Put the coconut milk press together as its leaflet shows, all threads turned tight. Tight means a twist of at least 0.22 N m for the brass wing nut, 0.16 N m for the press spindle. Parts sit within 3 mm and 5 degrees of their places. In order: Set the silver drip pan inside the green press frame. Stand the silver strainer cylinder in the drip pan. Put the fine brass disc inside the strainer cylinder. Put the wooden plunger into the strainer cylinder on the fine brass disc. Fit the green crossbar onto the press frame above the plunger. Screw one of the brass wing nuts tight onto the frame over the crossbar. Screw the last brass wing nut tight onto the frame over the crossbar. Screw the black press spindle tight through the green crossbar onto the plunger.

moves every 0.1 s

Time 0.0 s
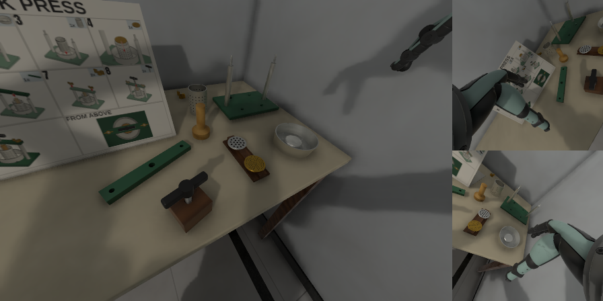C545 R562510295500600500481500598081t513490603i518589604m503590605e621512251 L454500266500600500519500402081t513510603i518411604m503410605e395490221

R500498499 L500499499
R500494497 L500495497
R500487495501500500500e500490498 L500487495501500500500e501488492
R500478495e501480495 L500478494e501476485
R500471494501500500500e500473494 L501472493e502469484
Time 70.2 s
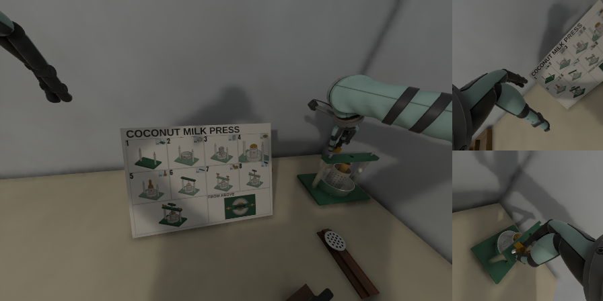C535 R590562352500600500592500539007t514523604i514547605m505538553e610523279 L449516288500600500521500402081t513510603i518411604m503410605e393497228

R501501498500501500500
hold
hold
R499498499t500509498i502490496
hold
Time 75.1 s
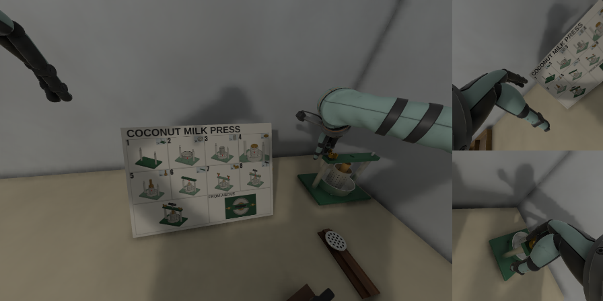C535 R583568352500600500580500561038t513504604i513571605m505537562e611524279 L449516288500600500521500402081t513510603i518411604m503410605e394497228

R525498491501488500500
R519498480500488501500i500504500
R511498474500488500500
R499498475500489500500i499503500
R487498480500489500500
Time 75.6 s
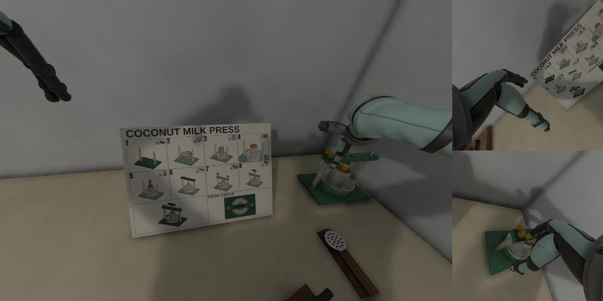C535 R589568343500600501566499576041t513504604i515578605m505537562e620527266 L449515288500600500521500402081t513510603i518411604m503410605e393497228

R481498492500489500500i498497500
R480498503499488500500i498494500
R485498512499488500500i501494500
R495499519500488500500i503496500
R508500519500488501500
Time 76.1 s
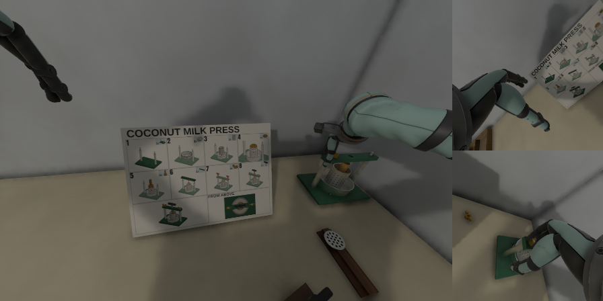C535 R583568347500600500546500589038t513504604i512571605m505537562e620527268 L449516288500600500521500402081t513510603i518411604m503410605e393497229

R519500514500488501500
R526498501501488500500i501503501
R526497489501489500500i500503501
R517497479500489500500i500503500
R507498475500489500500i499502500
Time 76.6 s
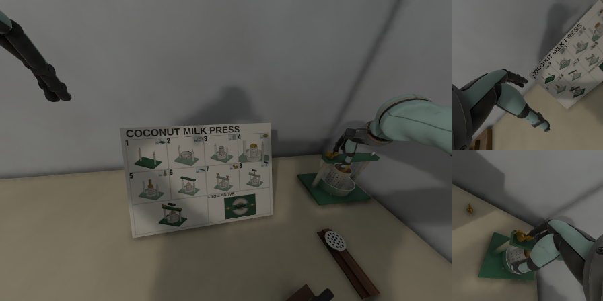C535 R592568345500600500527500596040t513504604i514576606m505537562e625529258 L449515288500600500521500402081t513510603i518411604m503410605e393497228

R495499478500489500500
R485498484500489500500i498497500
R481498496500488500500i499495500
R481498508499488500500i502494501
R489498517499488500500i503496501
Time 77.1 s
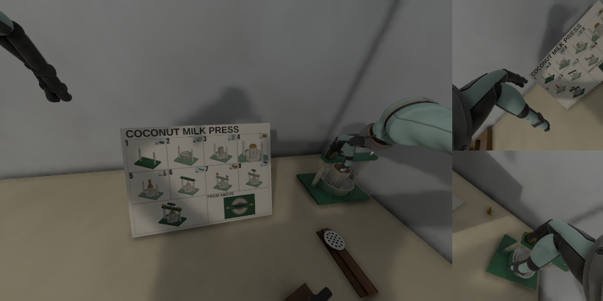C535 R587568342501600501506499600039t513504604i511574605m505537562e625529255 L449515288500600500521500402081t513510603i518411604m503410605e392497229

R500499522500488500500
R513500519500488501500
R523500511500489501500i501503500
R526498498501489500500i500504499
R523498487501489500500
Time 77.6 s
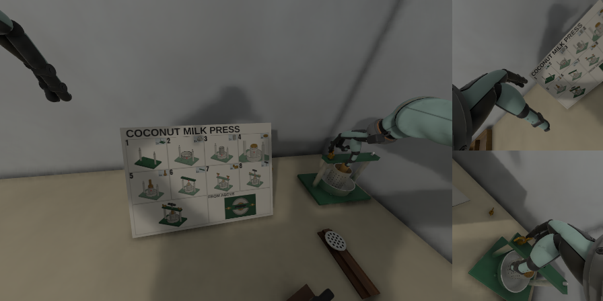C535 R594568348500600500483500599039t513504604i514573606m505537562e626529256 L449516288500600500521500402081t513510603i518411604m503410605e393497228

R513498480500489500500i499502499
R502498477500489499500i498499500
R494498483500488499500
R489497491500489500500i500495501
R489497497499493501500i501494501
